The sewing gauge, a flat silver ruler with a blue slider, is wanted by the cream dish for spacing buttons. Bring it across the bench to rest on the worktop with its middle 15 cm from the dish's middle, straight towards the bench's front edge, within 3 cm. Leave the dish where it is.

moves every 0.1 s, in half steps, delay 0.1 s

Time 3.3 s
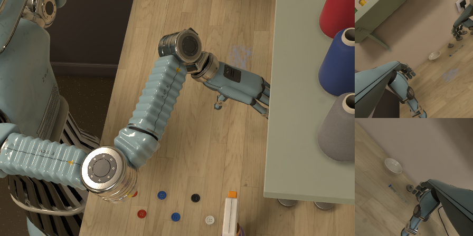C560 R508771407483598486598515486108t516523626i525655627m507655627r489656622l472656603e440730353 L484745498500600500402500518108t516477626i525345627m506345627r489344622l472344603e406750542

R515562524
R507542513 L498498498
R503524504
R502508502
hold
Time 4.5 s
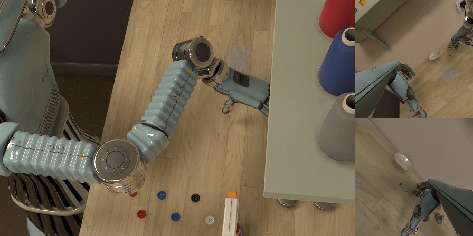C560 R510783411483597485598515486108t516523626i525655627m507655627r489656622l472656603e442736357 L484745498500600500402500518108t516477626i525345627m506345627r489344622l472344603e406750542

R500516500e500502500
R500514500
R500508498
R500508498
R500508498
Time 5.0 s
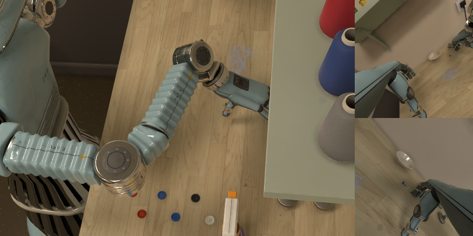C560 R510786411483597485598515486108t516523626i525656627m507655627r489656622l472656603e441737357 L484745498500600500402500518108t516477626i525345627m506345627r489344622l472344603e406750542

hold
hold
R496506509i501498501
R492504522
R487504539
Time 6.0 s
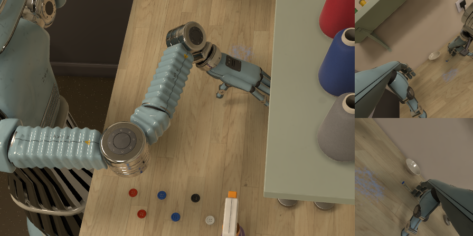C560 R506786429484598485598514486108t516523626i525656627m507655627r489656622l472656603e444738373 L484745498500600500402500518108t516477626i525345627m506345627r489344622l472344603e406750542

R479506569
R483506558i501497501
R486506541
R491506526
R494506513
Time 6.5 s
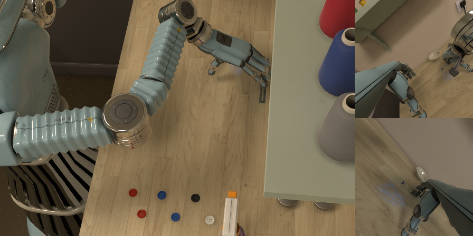C560 R502786444484598485598514486108t516523626i525655627m507655627r489656622l472656603e443737385 L484745498500600500402500518108t516477626i525345627m506345627r489344622l472344603e406750542

hold
hold
Ri500498501
R498504498
R498492498
R497478494
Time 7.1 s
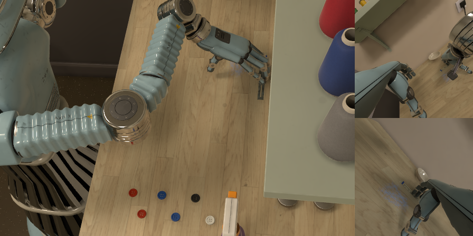C560 R501786445484598485598514486108t516523626i525654628m507655627r489656622l472656603e443736386 L484745498500600500402500518108t516477626i525345627m506345627r489344622l472344603e406750542

R495456485i500501500
R492440469
R485442444i500502499
R481456424e499476421
R479470410
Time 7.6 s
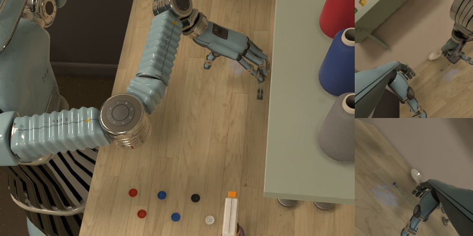C560 R499773436483597485598515487108t516523626i525655628m507655627r489656622l472656603e444730373 L484745498500600500402500518108t516477626i525345627m506345627r489344622l472344603e406750542

R477480411
R483488432
R490494457
R496498480
hold
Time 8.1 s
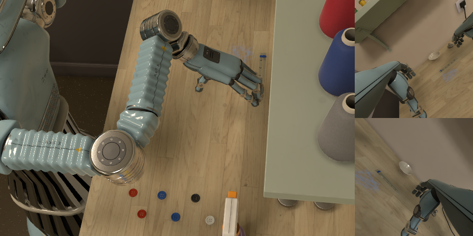C560 R495769418483597485598515487108t516523626i525655627m507655627r489656622l472656603e442729358 L484745498500600500402500518108t516477626i525345627m506345627r489344622l472344603e406750542

hold
hold
R498500500
hold
hold
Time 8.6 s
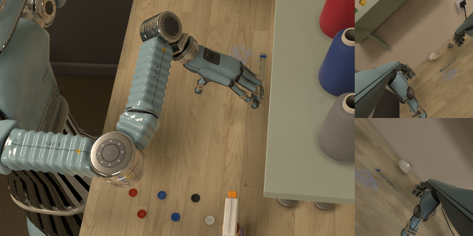C560 R495769418483597485598515486108t516523626i525655627m507655627r489656622l472656603e442729358 L484745498500600500402500518108t516477626i525345627m506345627r489344622l472344603e406750542

hold
hold
hold
hold
hold
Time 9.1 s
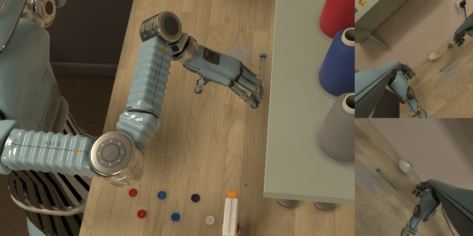C560 R495769418483597485598515486108t516523626i525655627m507655627r489656622l472656603e442729358 L484745498500600500402500518108t516477626i525345627m506345627r489344622l472344603e406750542

done
